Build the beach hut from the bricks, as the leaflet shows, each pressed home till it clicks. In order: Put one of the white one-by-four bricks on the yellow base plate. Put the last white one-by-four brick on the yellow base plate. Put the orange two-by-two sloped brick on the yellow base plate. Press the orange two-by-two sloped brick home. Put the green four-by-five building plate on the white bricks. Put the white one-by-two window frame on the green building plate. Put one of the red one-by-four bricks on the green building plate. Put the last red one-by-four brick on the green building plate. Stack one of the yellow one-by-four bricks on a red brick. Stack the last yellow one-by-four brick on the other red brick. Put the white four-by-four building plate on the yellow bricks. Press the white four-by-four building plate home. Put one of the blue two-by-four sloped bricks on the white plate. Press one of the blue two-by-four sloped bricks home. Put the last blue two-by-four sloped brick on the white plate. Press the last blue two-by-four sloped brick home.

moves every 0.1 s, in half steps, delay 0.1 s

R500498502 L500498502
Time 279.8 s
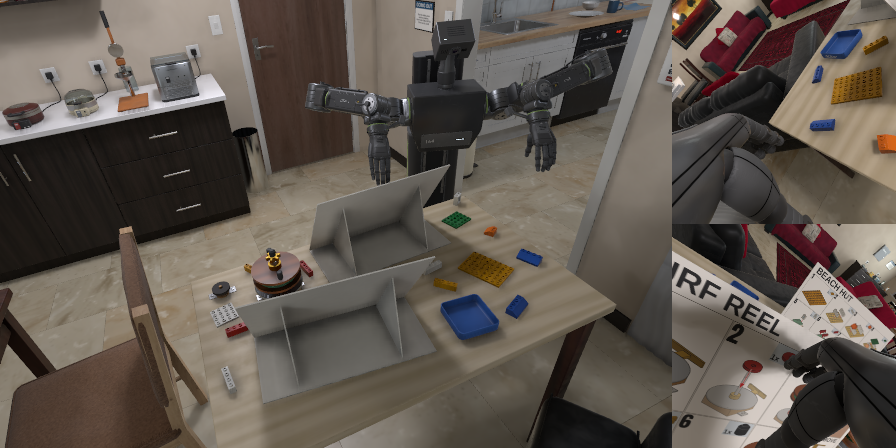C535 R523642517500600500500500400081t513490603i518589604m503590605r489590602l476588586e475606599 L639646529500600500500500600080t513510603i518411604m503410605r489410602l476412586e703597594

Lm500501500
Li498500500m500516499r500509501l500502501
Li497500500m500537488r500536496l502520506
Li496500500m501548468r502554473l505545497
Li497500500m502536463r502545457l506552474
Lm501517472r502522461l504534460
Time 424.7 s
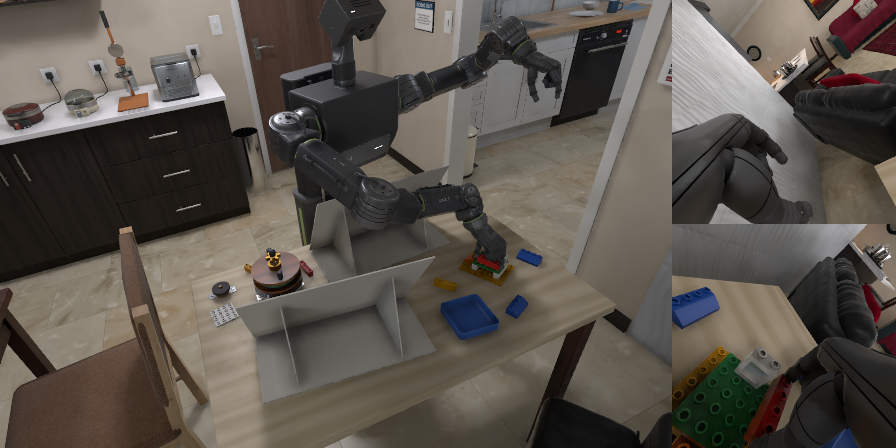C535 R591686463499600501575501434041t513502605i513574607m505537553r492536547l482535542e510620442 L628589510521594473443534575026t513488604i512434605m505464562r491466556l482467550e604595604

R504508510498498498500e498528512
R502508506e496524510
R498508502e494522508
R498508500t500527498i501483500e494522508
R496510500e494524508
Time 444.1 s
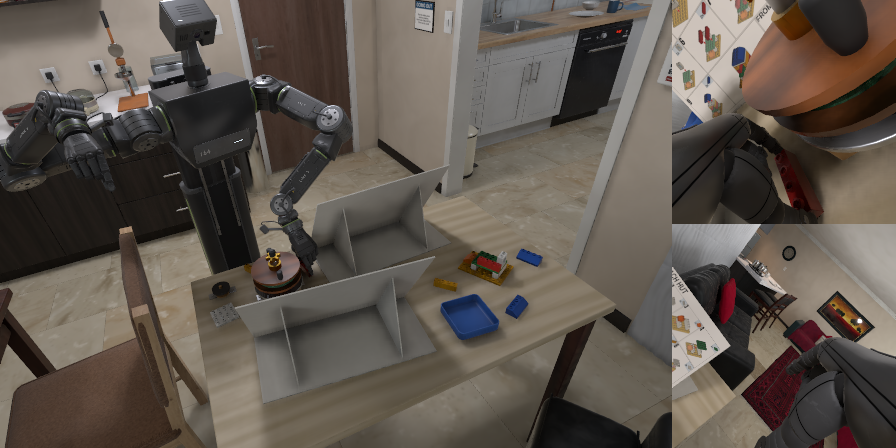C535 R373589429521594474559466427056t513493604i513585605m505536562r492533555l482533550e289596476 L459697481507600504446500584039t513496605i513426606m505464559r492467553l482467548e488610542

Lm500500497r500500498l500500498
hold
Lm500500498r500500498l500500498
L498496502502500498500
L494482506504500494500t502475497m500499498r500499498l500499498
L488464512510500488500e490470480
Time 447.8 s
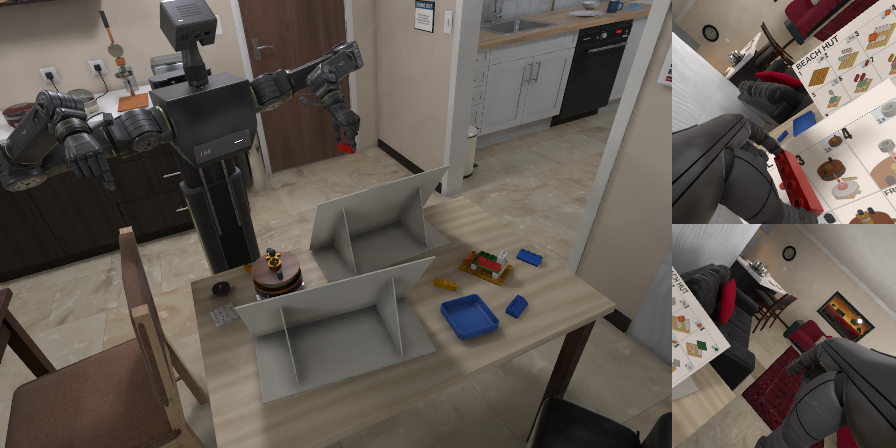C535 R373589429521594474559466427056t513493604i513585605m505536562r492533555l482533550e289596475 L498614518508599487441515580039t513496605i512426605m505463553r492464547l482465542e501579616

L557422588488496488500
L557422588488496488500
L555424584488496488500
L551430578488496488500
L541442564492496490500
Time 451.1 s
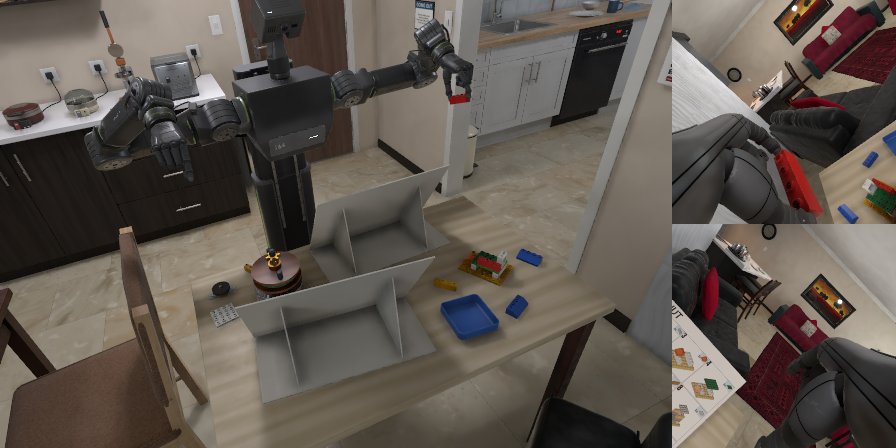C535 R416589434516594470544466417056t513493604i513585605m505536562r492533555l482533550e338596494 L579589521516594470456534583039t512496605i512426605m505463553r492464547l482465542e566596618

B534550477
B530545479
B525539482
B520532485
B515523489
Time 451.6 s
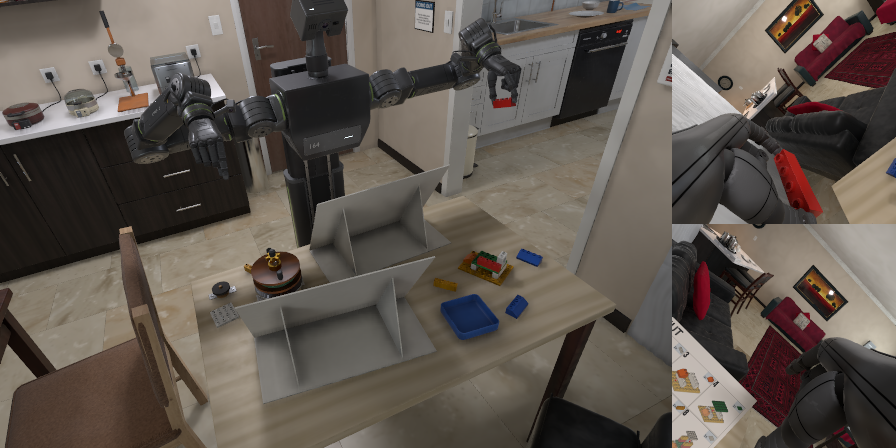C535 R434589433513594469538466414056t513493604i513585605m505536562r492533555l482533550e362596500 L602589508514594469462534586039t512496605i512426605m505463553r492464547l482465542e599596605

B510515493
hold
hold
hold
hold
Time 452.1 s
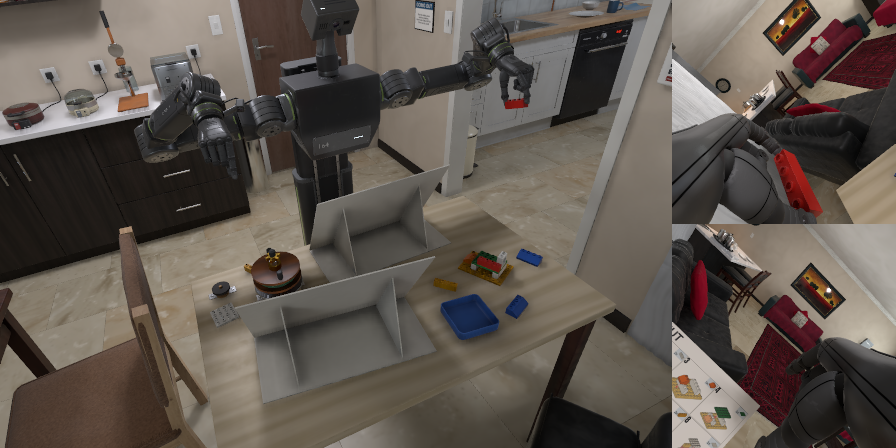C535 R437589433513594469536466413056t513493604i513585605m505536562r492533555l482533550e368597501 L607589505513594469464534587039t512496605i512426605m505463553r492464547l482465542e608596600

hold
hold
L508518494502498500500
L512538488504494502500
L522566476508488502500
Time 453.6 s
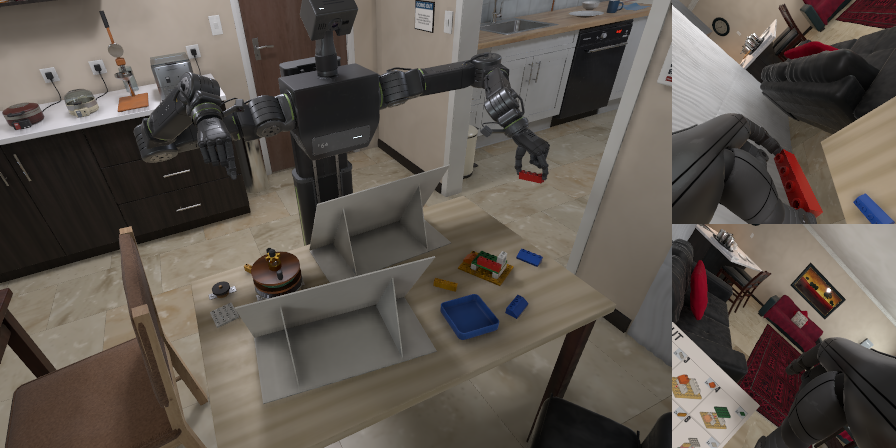C535 R437589433513594469536466413056t513493604i513585605m505536562r492533555l482533550e368596501 L618636486513599490440515578039t512496605i512426605m505463553r492464547l482465542e611591586

L460616462510480506500
L452614464510482506500
L450614466510482506500
L450614466510482508500e487522390
L452612466510482508500e481530390
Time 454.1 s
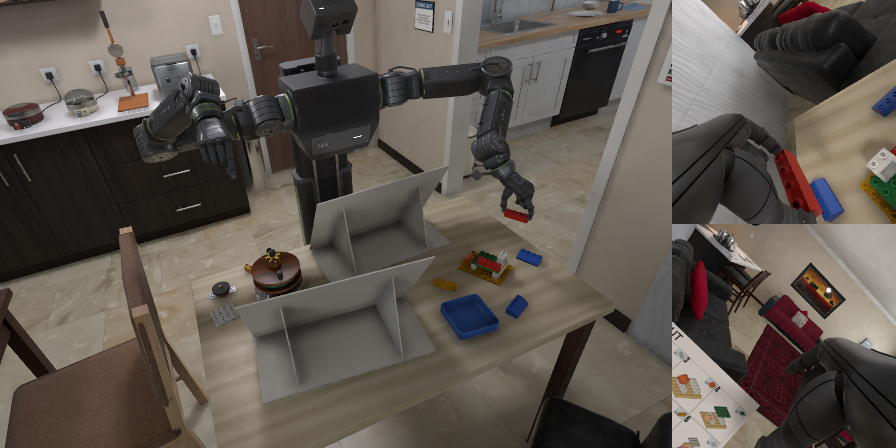C535 R437589433513594469536466413056t513493604i513585605m505536562r492533555l482533550e368596501 L610662479509600500429506570039t512496605i512426605m505463553r492464547l482465542e612590564

L462606474508486506500e479534406
L474594484
L486578494502496500500
L494558500
L498534502
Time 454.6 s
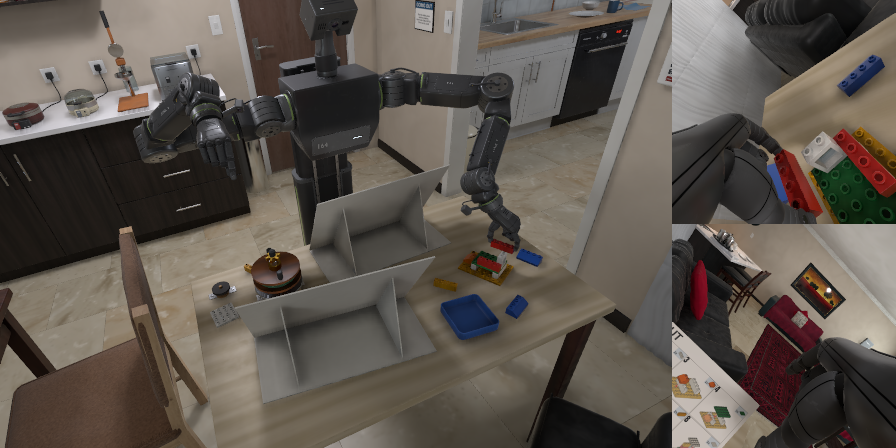C535 R437589433513594469536466413056t513493604i513585605m505536562r492533555l482533550e368596501 L603683474506600506423500564039t512496605i512426605m505463553r492464547l482465542e608598546

hold
Le500510502
hold
hold
hold
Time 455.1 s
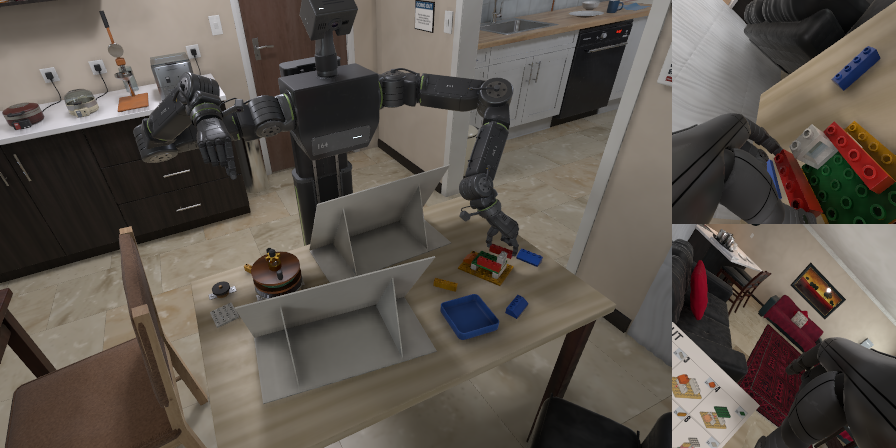C535 R437589433513594469536466413056t513493604i513585605m505536562r492533555l482533550e368596501 L603686474506600506423501564039t512496605i512426605m505463553r492464547l482465542e608601545

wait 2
L494480502500500502500
L488466502498500504500
L484470502
L484488502498500504500t502475497
L488514502
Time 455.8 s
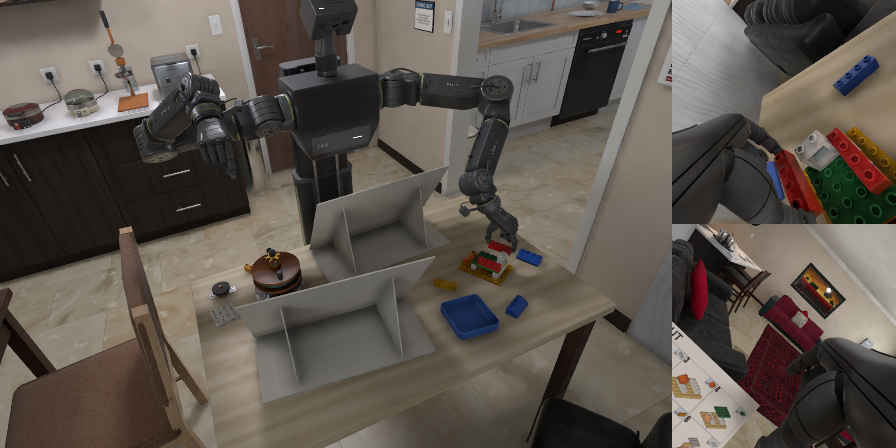C535 R437589433513594469536466413056t513493604i513585605m505536562r492533555l482533550e368596501 L601682474504600505423500564039t512496605i512426605m505463553r492464547l482465542e608599547

L494528502
L498524502
L500512502
hold
hold
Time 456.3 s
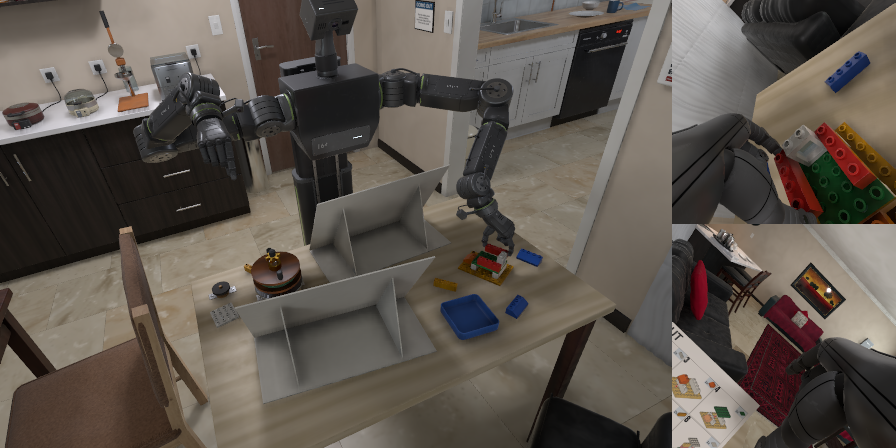C535 R437589433513594469536466413056t513493604i513585605m505536562r492533555l482533550e368596501 L600686474503600505423499564039t512496605i512426605m505463553r492464547l482465542e608601546

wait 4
L502498502
hold
hold
hold
L498506498502502498500
L496510496504502496500
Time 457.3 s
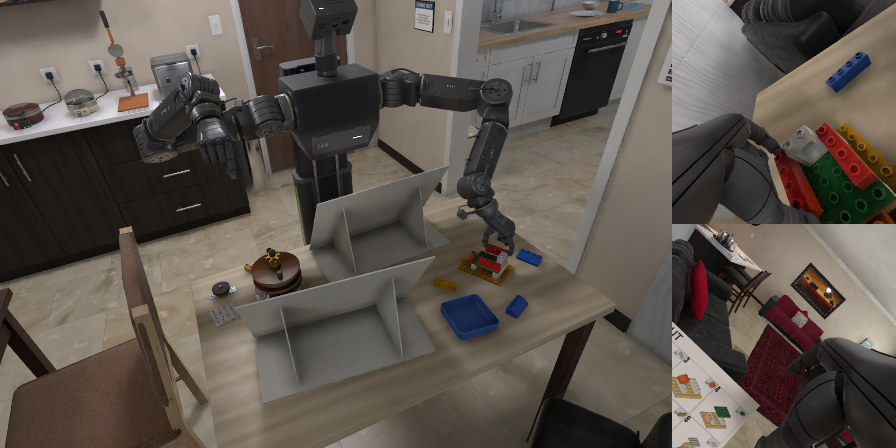C535 R437589433513594469536466413056t513493604i513585605m505536562r492533555l482533550e368596501 L600686474503600505423499564039t512496605i512426605m505463553r492464547l482465542e608601546

L496512498
L496510500502500496500
L498508502
L500510502
L500512502
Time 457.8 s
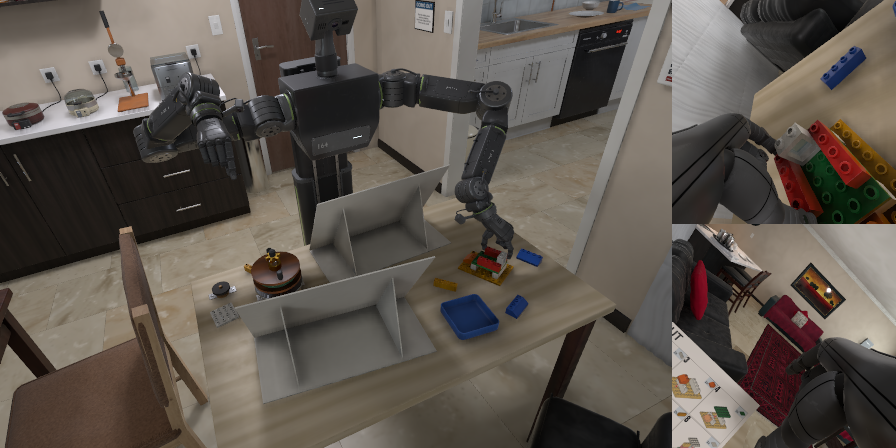C535 R437589433513594469536466413056t513493604i513585605m505536562r492533555l482533550e368596501 L599688474506600507424500564039t512496605i512426605m505463553r492464547l482465542e607603543

L500514502
L500516502
L500518502e496502490
L502516502e496500490
Le498504496
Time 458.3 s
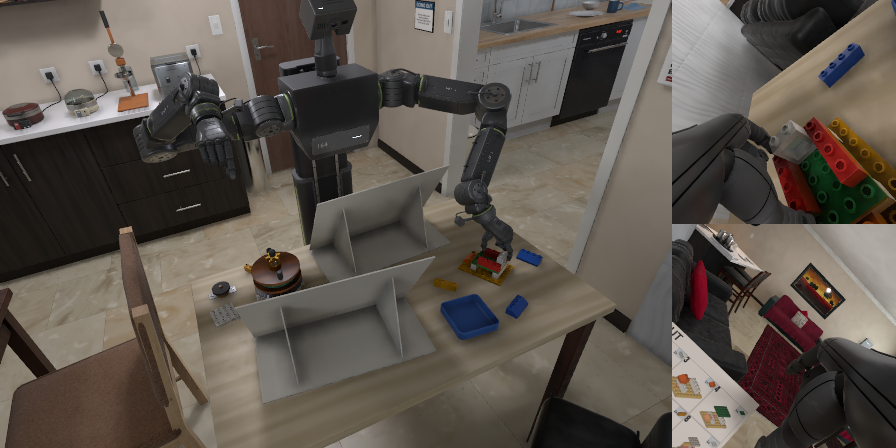C535 R436589433513594469536466413056t513493604i513585605m505536562r492533555l482533550e368596501 L599690473506600507424500565039t511496604i512426605m505463553r492464547l482465542e606603542

L502506504
L500500504
L500498504
hold
hold
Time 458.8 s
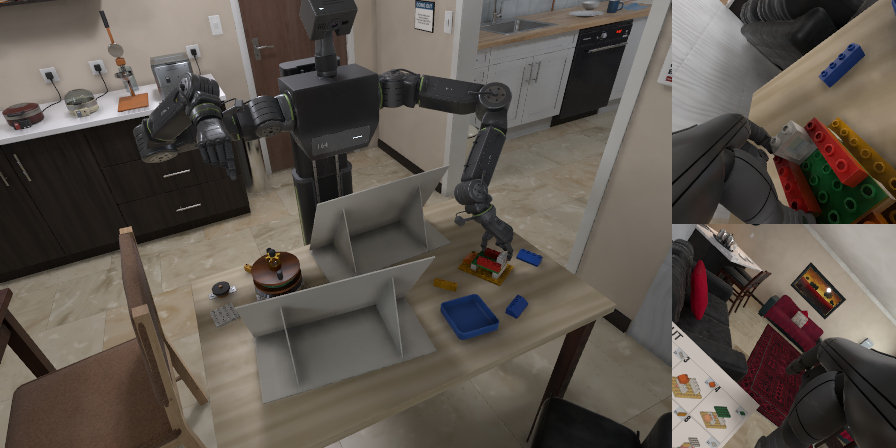C535 R437589433513594469536466413056t513493604i513585605m505536562r492533555l482533550e368596501 L599690474506600507424500564039t511496604i512426605m505463553r492464547l482465542e606603543

hold
Lt501487500i501513500
L500500502t499500500i500501500
Lt500501500i500499500
Lt500502500i500499500
Lt500502500i500498500
Lt500502500i500498500
Lt500507500i500492500m500501504r500500502l500502502
Lt501507500i501492500m500500505r500501503l500502504
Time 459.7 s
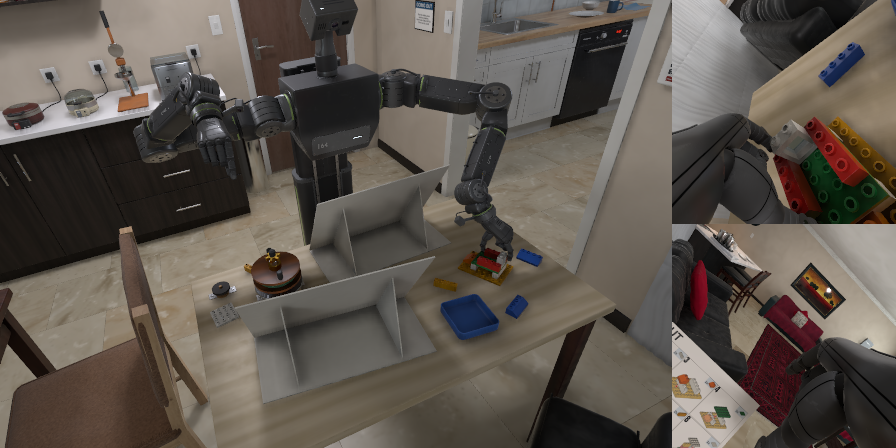C535 R437589433513594469536466413056t513493604i513585605m505536562r492533555l482533550e368596501 L599690474506600507424500565047t511502604i512421606m505463553r492464547l482465543e606603543

Lm500500505r500502506l500501503
Lm500500505r500501504l501500505
Lm500500505l501500504
L500498502r500500502
Lm500500502
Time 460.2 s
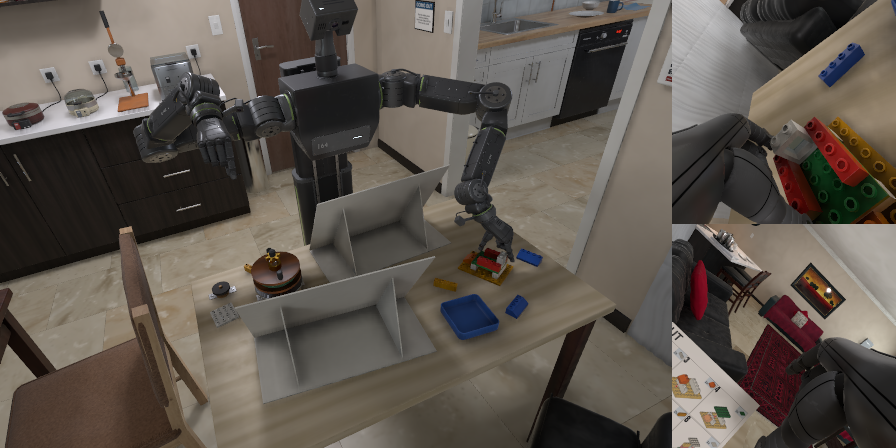C535 R437589433513594469536466413056t513493604i513585605m505536562r492533555l482533550e368596501 L599690474506600507424500565055t512507604i513415605m505463561r492466552l482467549e606603543

L500496502r500500502l500500501
L500488502
L500476502r500500502
L500458502
L500444502e506468510
L502440502
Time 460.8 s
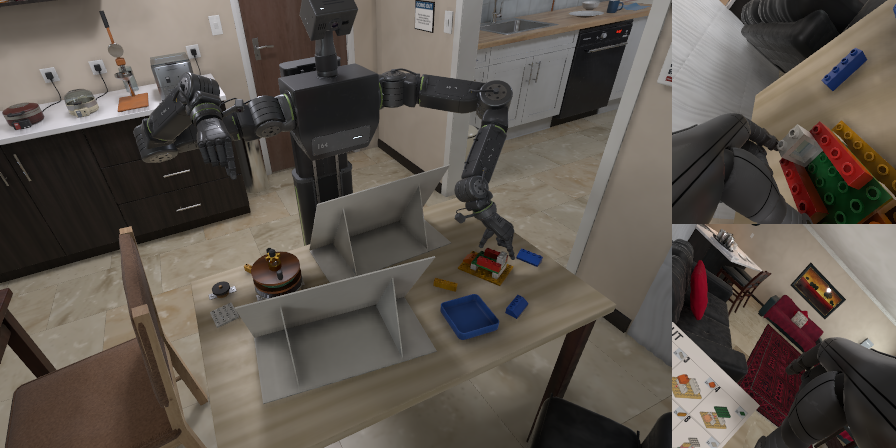C535 R437589433513594469536466413056t513493604i513585605m505536562r492533555l482533550e368596501 L599686474506600507424500565055t512507604i513415605m505463562r492466555l482467550e607602544

L500448502
L500464502
hold
hold
hold
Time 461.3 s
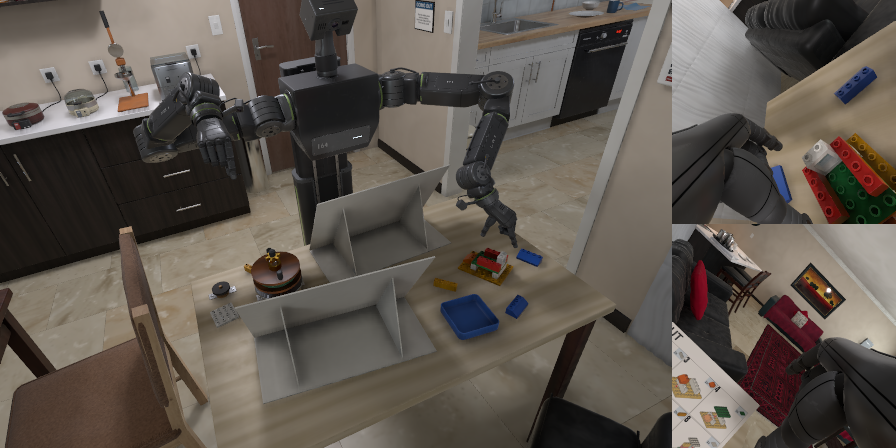C535 R437589433513594469536466413056t513493604i513585605m505536562r492533555l482533550e368596501 L599676474506600507424500565055t512507604i513415605m505463562r492466556l482467550e608596546

hold
Li500499500m500500501
Lt500501500i502498500m500499510
Lt500502499i504497499m499489528
Lt500503499i506497499m499463539
Li505497499m500451532
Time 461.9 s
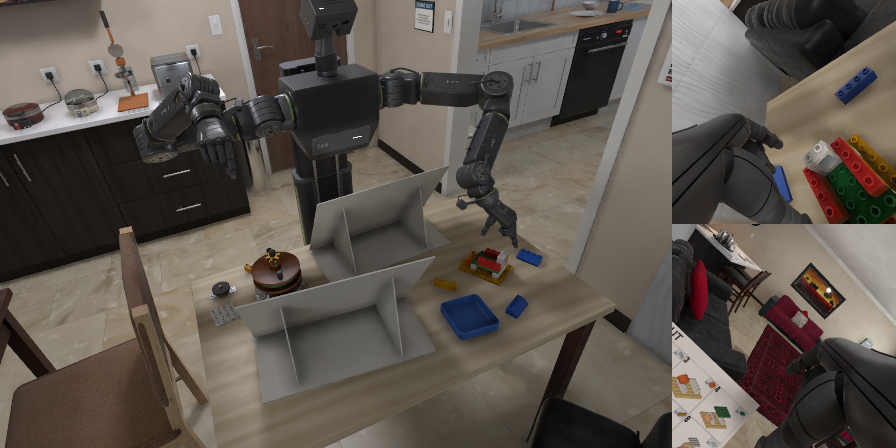C535 R437589433513594469536466413056t513493604i513585605m505536562r492533555l482533550e368596501 L599676474506600507424500565059t512508604i516413605m504460582r492466556l482467550e608596546

Lm501463516
Lm501477502
hold
hold
hold
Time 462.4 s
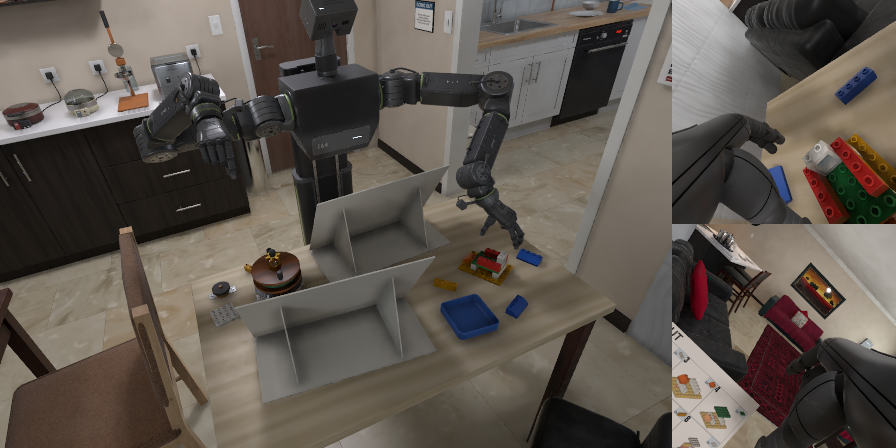C535 R437589433513594469536466413056t513493604i513585605m505536562r492533555l482533550e368596501 L599676474506600507424500565080t512510603i520411604m505412605r492466556l482467550e608596546

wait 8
L502478510498504500500t500492501i500508501m500505500
L504452520496508498500t500486501i500514501m500510500
L506418532492512496500t500485501i500515501m500513500
L508396540490516494500t500487500i500513500m500513500e519466586
L510380546488520494500t500487500i500513500m500512500e517464604
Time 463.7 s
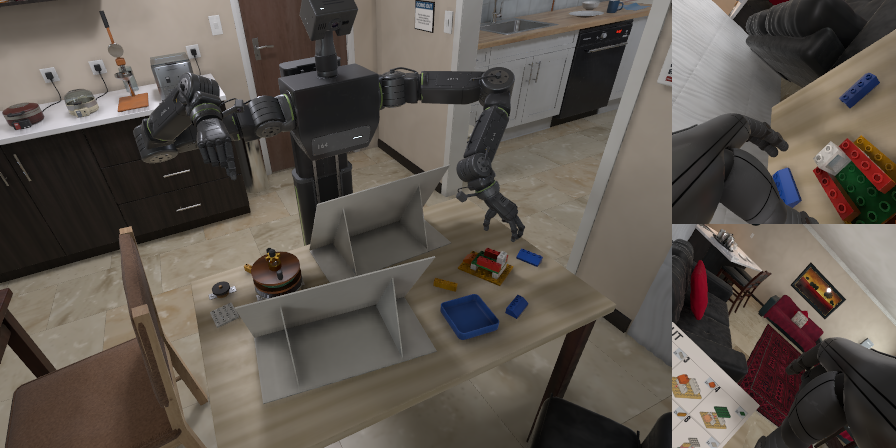C535 R437589433513594469536466413056t513493604i513585605m505536562r492533555l482533550e368596501 L600670476507600505426502567064t512498604i520424605m505420605r492466556l482467550e610594552

L510372550486520492500t500487500i500512500m500512500e511472610
L512370550486520492500t500493500i500505500m500512500e505482614
L512370550486520492500t500496500i500504500m500505500
L512370550488522494500t500498500m500505500
L510368550488522494500t501495500i500504500m500501500r500500499
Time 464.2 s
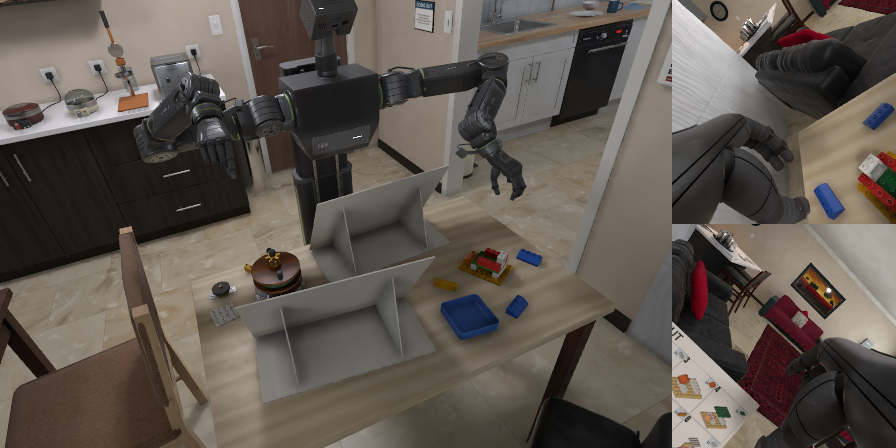C535 R437589433513594469536466413056t513493604i513585605m505536562r492533555l482533550e368596501 L603640486513599492438515577033t512484605i520438605m505437605r492466556l482467550e612589580

L510368552486522494500t500499500i500501500m500502500r499500500
L512370552486522496500t500495499i500503500m500503500r500500499
L512370552486520496500t500501500i500499500m500501500r500501500
L512370550486520496500
L512372548486520496500
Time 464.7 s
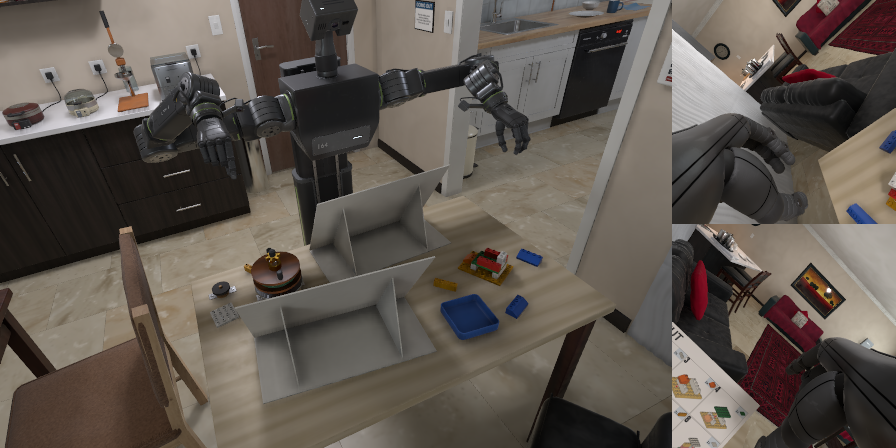C535 R437589433513594469536466413056t513493604i513585605m505536562r492533555l482533550e368596501 L605615495514597480451524584026t513480604i520441605m505440605r492466555l482467550e609593595

L510380546486520496500
L508402538488516496500r500499500
L506428528492512498500
L504460516
hold
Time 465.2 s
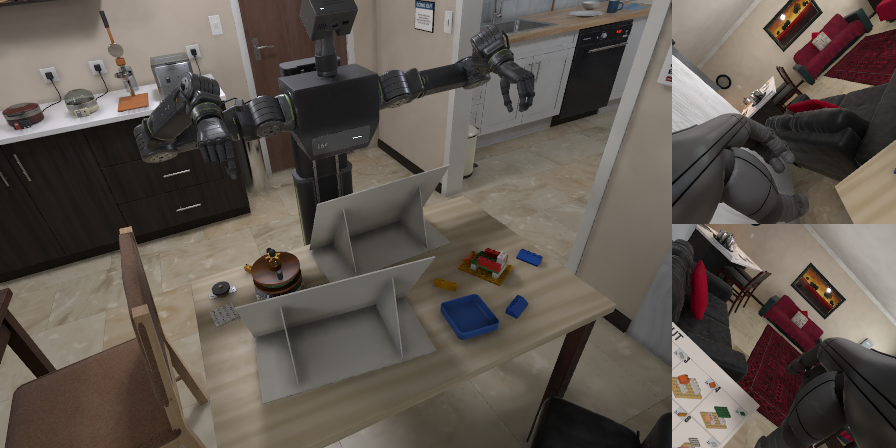C535 R437589433513594469536466413056t513493604i513585605m505536562r492533555l482533550e368596501 L608592504513594470463533587029t513482604i520439605m505440605r492466555l482467550e607596601

hold
hold
hold
B498498498
B493490492
B486479484
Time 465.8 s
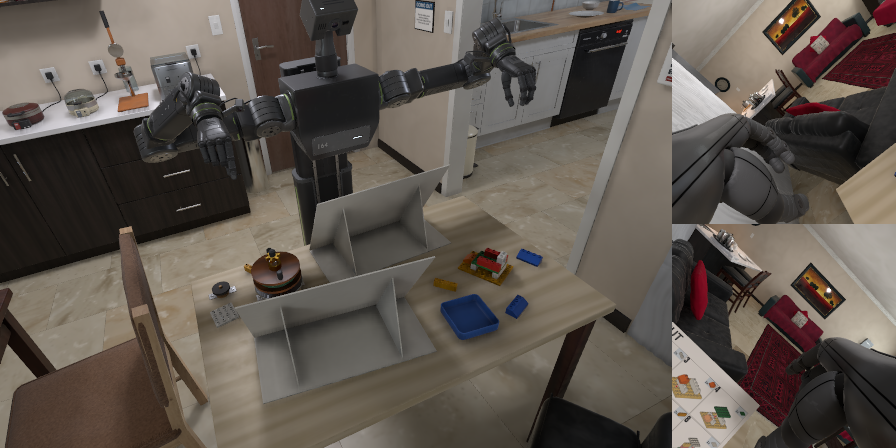C535 R437589433513594469536466413056t513493604i513585605m505536562r492533555l482533550e368596501 L608590504513594469464533587029t513482604i520439605m505440605r492466555l482467550e607595601

B478469475
B471460468
B465453462
B462448459
B460447457
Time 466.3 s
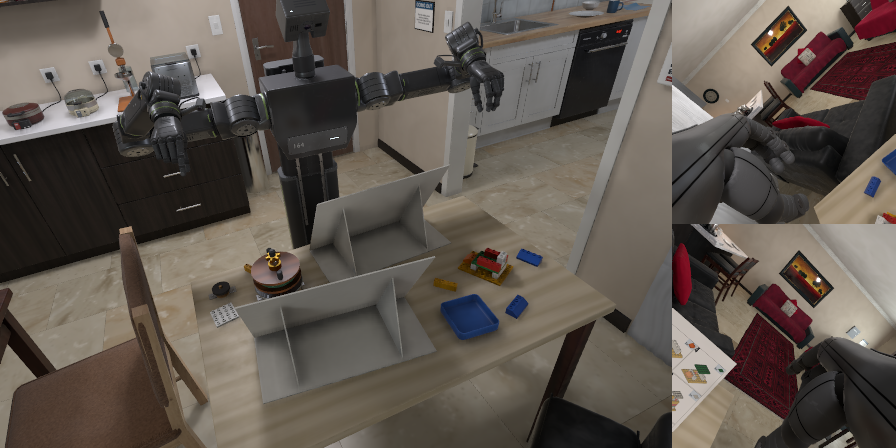C535 R404589443510594468528466410056t513493604i513585605m505536562r492533555l482533550e342597517 L581589498510594468472534590029t513482604i520439605m505440605r492466555l482467550e590595594

B461447457
B463450459
L502500502498500500500 B467455464
B472463470
B480472478
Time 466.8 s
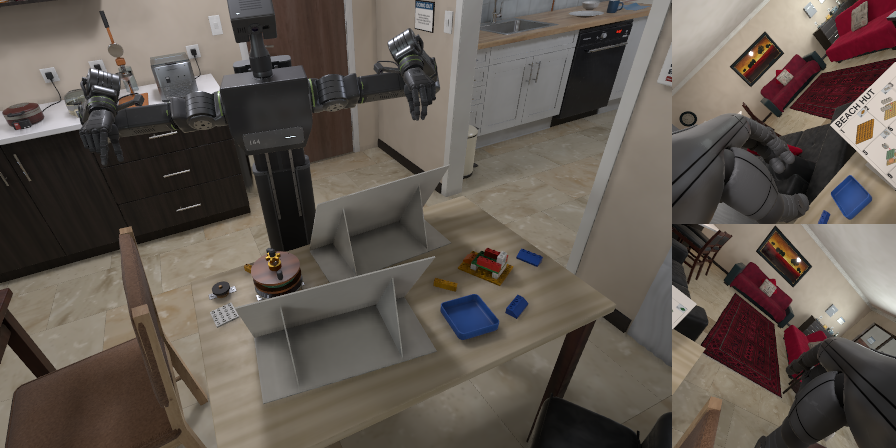C535 R355590464506594466515466407056t513493604i513585605m505536562r492533555l482533550e305596546 L538589493506594467485534593029t513482604i520439605m505440605r492466555l482467550e561595587

B488483486
hold
hold
hold
hold
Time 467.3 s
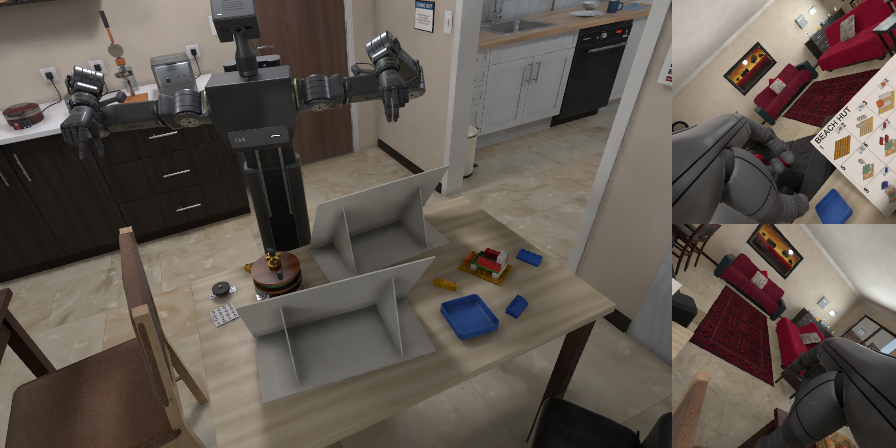C535 R342589472504594466511466407056t513493604i513585605m505536562r492533555l482533550e295596556 L526590492504594466489534593029t513482604i520439605m505440605r492466555l482467550e553596586

hold
hold
hold
hold
L480500500502502500500
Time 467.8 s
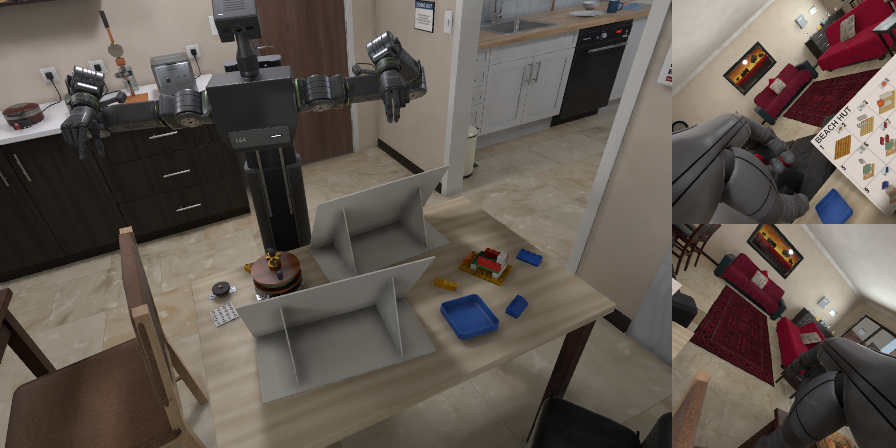C535 R342589472504594466510466407056t513493604i513585605m505536562r492533555l482533550e295596557 L526589493504594466489534593029t513482604i520439605m505440605r492466555l482467550e553596586

L452498498502506498500
L414498495504510496500
L388498491506514494500
L372498489508516492500
L364498489508518492500
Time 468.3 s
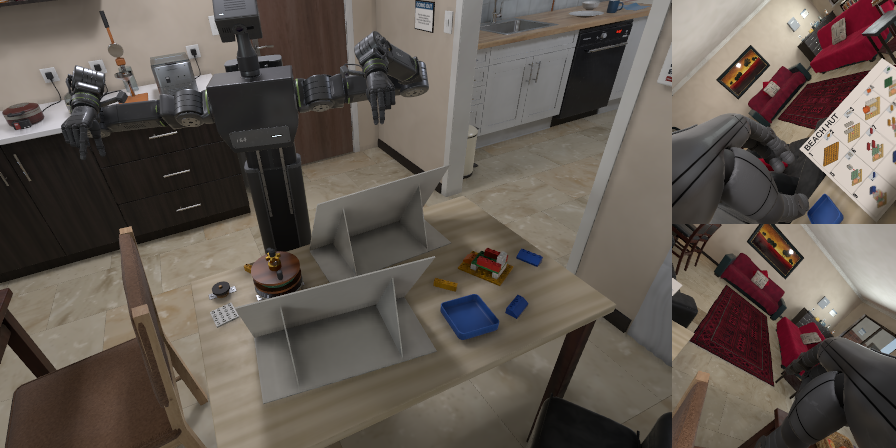C535 R342589472504594466510466407056t513493604i513585605m505536562r492533555l482533550e295596557 L514589491504595468494532594029t513482604i520439605m505440605r492466555l482467550e553591580

L362500489508518494500e479422410
L362502489508518494500e467406414
L364512491508518494500e455398420
L368526491508518492500e443392426
L378550493508518492500e439412427
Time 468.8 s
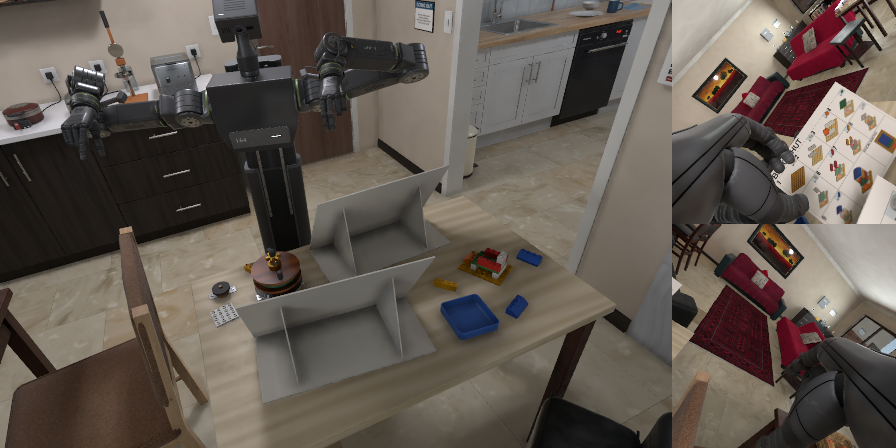C535 R342589472504594466510466407056t513493604i513585605m505536562r492533555l482533550e295596557 L485590489506596473508526596029t513482604i520439605m505440605r492466555l482467550e547573561

L390570493508518492500e439436421
L406592493506520492500e445468416
L418606495506520492500
L428616495504518492500
L430620497504518492500
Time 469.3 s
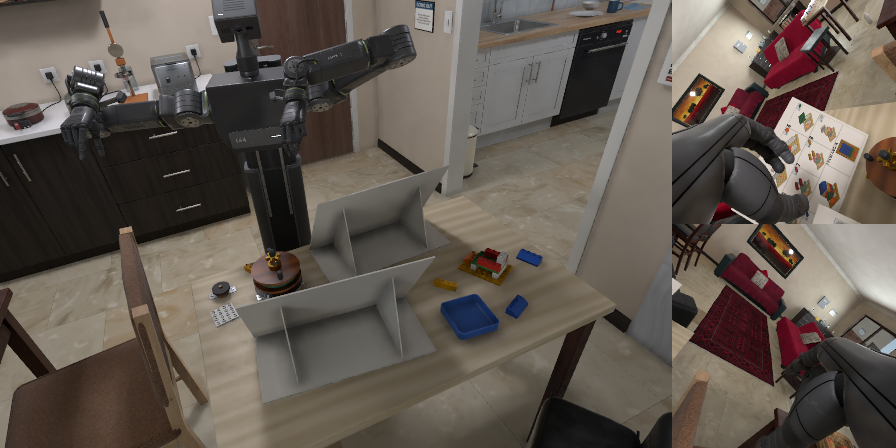C535 R342589472504594466510466407056t513493604i513585605m505536562r492533555l482533550e295596557 L462605487510597477523520595029t513482604i520439605m505440605r492466555l482467550e534559544

L432620497504518492500e433524403
L432620497504518492500
L432620497504516492500
L432620497504516490500
L432620497504518490500e417562417
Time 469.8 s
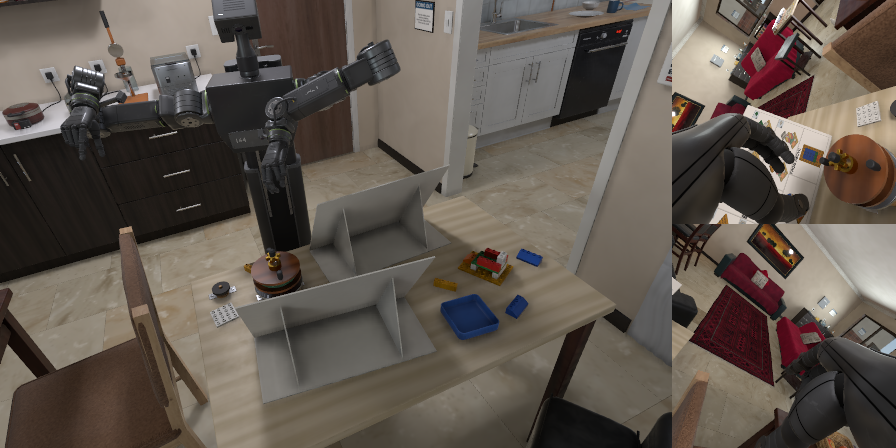C535 R342589472504594466510466407056t513493604i513585605m505536562r492533555l482533550e295596557 L446631486515597479536514592029t513482605i520439605m505440605r492466555l482467550e520565523

L432620495506518492500e415570427
L434620495504518492500e415574437
L434620495504516492500e416582445
L434620497504516492500e422596455
L434618497504516492500
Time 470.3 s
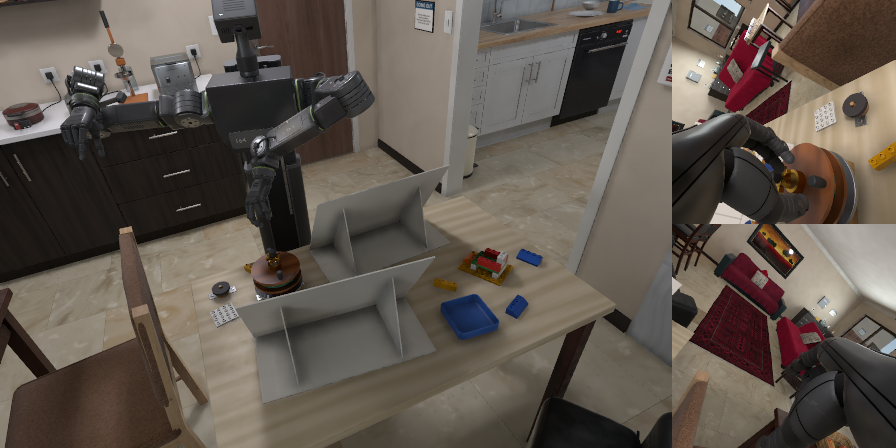C535 R342589472504594466510466407056t513493604i513585605m505536562r492533555l482533550e295596557 L431657485520596481548508587029t513482605i520439605m505440605r492466555l482467550e501579507

L434614497504518492500
L440608495504516492500e440606487
L452588496502514494500e456592494
L466564498502510496500e478580502
L484538500
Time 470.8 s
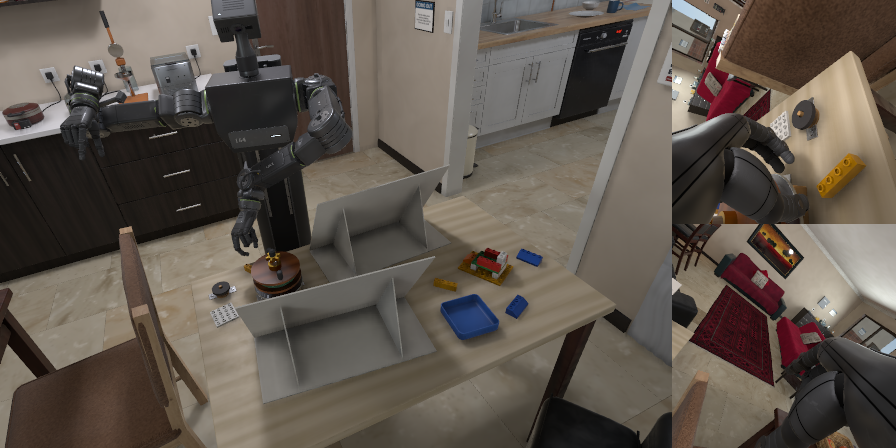C535 R342589472504594466510466407056t513493604i513585605m505536562r492533555l482533550e295596557 L417681484524595482558501581029t513482605i520439605m505440605r492466555l482467550e486600502

hold
hold
hold
hold
L504512498e506522504
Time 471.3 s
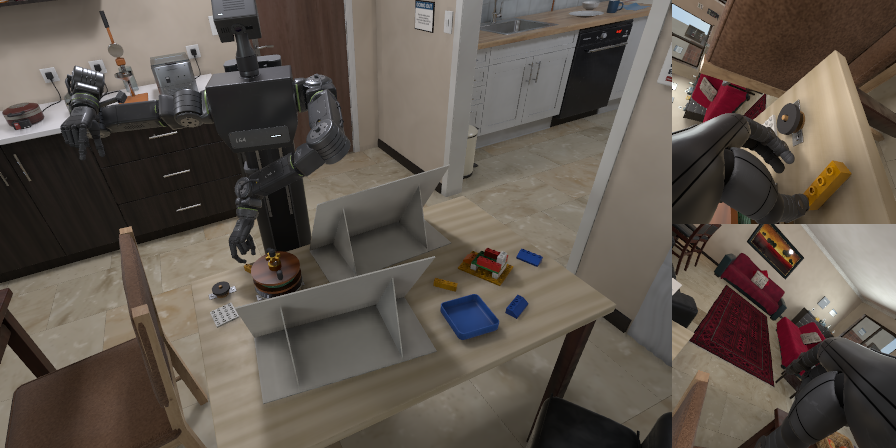C535 R342589472504594466510466407056t513493604i513585605m505536562r492533555l482533550e295596557 L415686484524595482560500580029t513482605i520439605m505440605r492466555l482467550e485606503

L506528496e510540508
L508546496e510554512
L508554496e506558514
L506550500e506556516
L504540502e504548514
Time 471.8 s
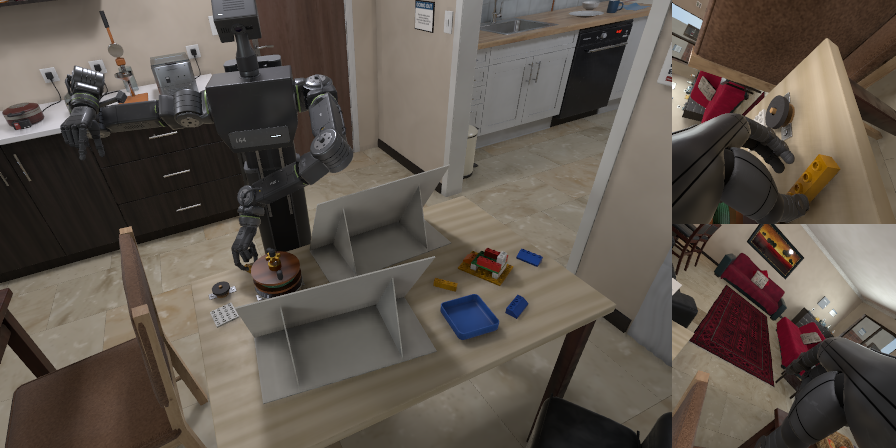C535 R342589472504594466510466407056t513493604i513585605m505536562r492533555l482533550e295596557 L416694483524595482560500580029t513482605i520439605m505440605r492466555l482467550e486614504

L502524502e504532510
hold
hold
Lt500497500i500502500m500502500
Lt500495500i500505500m500505500
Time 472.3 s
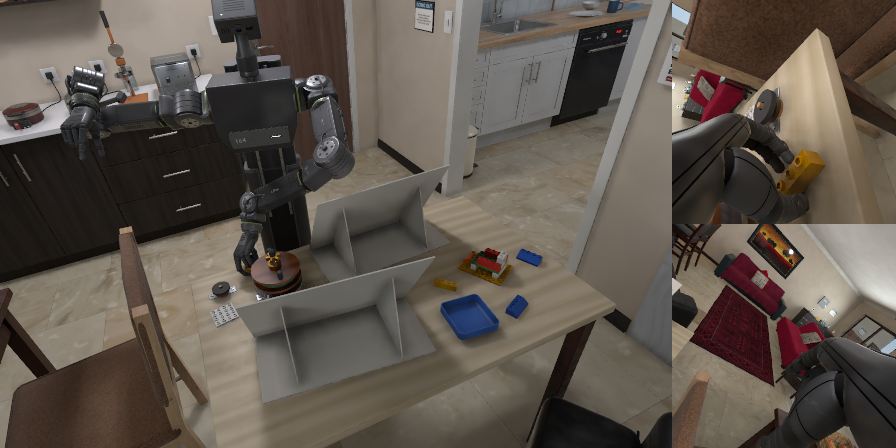C535 R342589472504594466510466407056t513493604i513585605m505536562r492533555l482533550e295596557 L416698483524595482560500580029t513482605i520439605m505440605r492466555l482467550e487620506

Lt500495500
Lt500495500i500505500m500505500
Lt500496500i500505500m500505500
Lt500496500i500505500m500505500
Lt500496500i500505500m501505500
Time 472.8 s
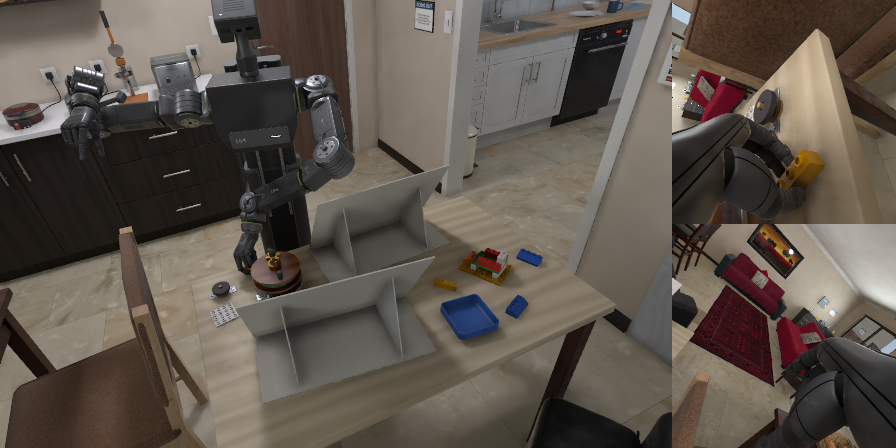C535 R342589472504594466510466407056t513493604i513585605m505536562r492533555l482533550e295596557 L416698483524595482560500580015t513475605i520446605m505447605r492466555l482467550e487620506

Lt500498500i500505500m500505500
Lt500497499i500502499m500501499
Lt501489496i499504498m500504497r500500499l500500499
Lt502481493i499506497m500507496r500500497l500500498
Lt502480492i499508497m500508496l501500498
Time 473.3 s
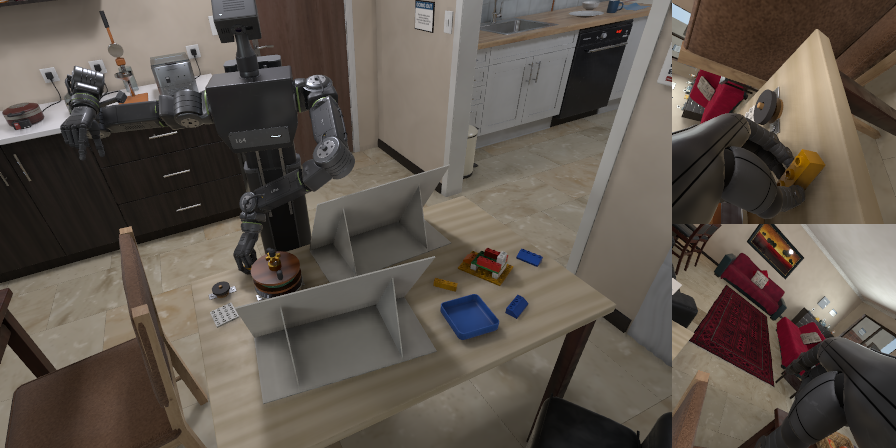C535 R342589472504594466510466407056t513493604i513585605m505536562r492533555l482533550e295596557 L416698483524595482560500580011t513473604i520449605m505449605r492466555l482467549e487620506

Lt501482493i499509497m499509496l501500498
Lr500500498l501500498
Lt501483494r500500498
Lr500500498l500500498
hold
Lr500500498l500500498
L502496502
L502478502
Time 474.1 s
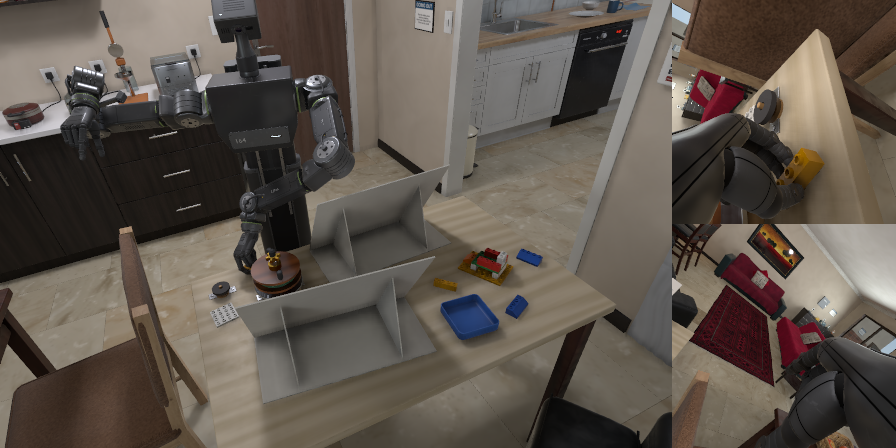C535 R342589472504594466510466407056t513493604i513585605m505536562r492533555l482533550e295596557 L416698483524595482560500580010t513472604i520449605m505449605r492466550l482467545e487620506

L502452502r500499498l500499499
L502418502
L502392502e516430486
L502374502e514416486
L502366502r499499499l500499499
